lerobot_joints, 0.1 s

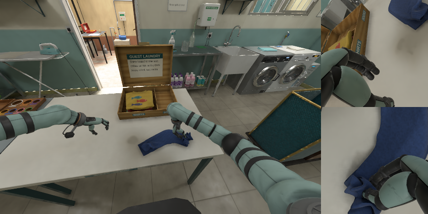R joints 51 30 -44 80 104 -143 40, 453 -215 846, -41 -69 -60, 30 52 -80, 0, tips 16 35 103, 18 48 105, 6 47 104. L joints 76 72 -90 93 129 -39 -32, 515 250 913, -1 0 -100, -50 87 0, 43, tips 13 -12 105, 18 -67 106, 4 -67 105. Torso joints 276. Base. Head -9 37. Camera 128 -12 1410, 73 -12 -68, -15 -99 1
{"right_j1.pos": 50.9, "right_j2.pos": 30.1, "right_j3.pos": -43.9, "right_j4.pos": 79.5, "right_j5.pos": 103.7, "right_j6.pos": -142.7, "right_j7.pos": 39.6, "right_grip.pos": 0, "right_thumb_x.pos": 16.2, "right_thumb_y.pos": 34.8, "right_thumb_z.pos": 102.8, "right_index_x.pos": 18.4, "right_index_y.pos": 47.8, "right_index_z.pos": 104.9, "right_middle_x.pos": 6.2, "right_middle_y.pos": 46.8, "right_middle_z.pos": 104.1, "left_j1.pos": 76.5, "left_j2.pos": 72.3, "left_j3.pos": -89.9, "left_j4.pos": 93.3, "left_j5.pos": 128.9, "left_j6.pos": -38.7, "left_j7.pos": -32.1, "left_grip.pos": 53, "left_thumb_x.pos": 12.9, "left_thumb_y.pos": -11.6, "left_thumb_z.pos": 104.7, "left_index_x.pos": 17.7, "left_index_y.pos": -67.3, "left_index_z.pos": 105.6, "left_middle_x.pos": 3.8, "left_middle_y.pos": -67.0, "left_middle_z.pos": 105.2, "t1.pos": 275.9, "forward.pos": 0.0, "left.pos": 0.0, "turn_left.pos": 0.0, "pan.pos": -8.7, "tilt.pos": 37.3}

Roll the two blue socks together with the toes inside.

{"right_j1.pos": 54.7, "right_j2.pos": 26.2, "right_j3.pos": -48.4, "right_j4.pos": 71.1, "right_j5.pos": 104.2, "right_j6.pos": -144.5, "right_j7.pos": 40.7, "right_grip.pos": 0, "right_thumb_x.pos": 18.9, "right_thumb_y.pos": 69.2, "right_thumb_z.pos": 79.7, "right_index_x.pos": 15.8, "right_index_y.pos": 21.9, "right_index_z.pos": 89.6, "right_middle_x.pos": 4.3, "right_middle_y.pos": 34.3, "right_middle_z.pos": 97.2, "left_j1.pos": 76.4, "left_j2.pos": 72.3, "left_j3.pos": -89.9, "left_j4.pos": 93.3, "left_j5.pos": 128.9, "left_j6.pos": -38.7, "left_j7.pos": -32.2, "left_grip.pos": 53, "left_thumb_x.pos": 12.9, "left_thumb_y.pos": -12.0, "left_thumb_z.pos": 104.7, "left_index_x.pos": 17.7, "left_index_y.pos": -67.5, "left_index_z.pos": 105.6, "left_middle_x.pos": 3.8, "left_middle_y.pos": -66.9, "left_middle_z.pos": 105.2, "t1.pos": 276.0, "forward.pos": -0.1, "left.pos": 0.0, "turn_left.pos": 0.0, "pan.pos": -8.7, "tilt.pos": 37.3}
